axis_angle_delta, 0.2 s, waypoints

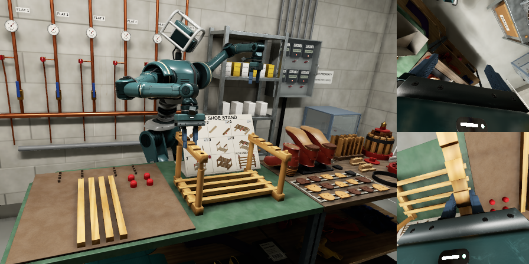R 482 -512 228, 18 -13 -97, -59 -81 0, 30. L 390 334 417, 0 0 -100, 0 100 0, 110. Base. Camera 1024 -1352 578, -50 82 -28, 84 53 7

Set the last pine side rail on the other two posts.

right position: 0.0 0.0 -0.5; rotation: -0.32 -0.08 0.94 0.4; gripper: 0.0
left position: 0.0 0.0 -0.1
base: 0.0 0.0 0.0
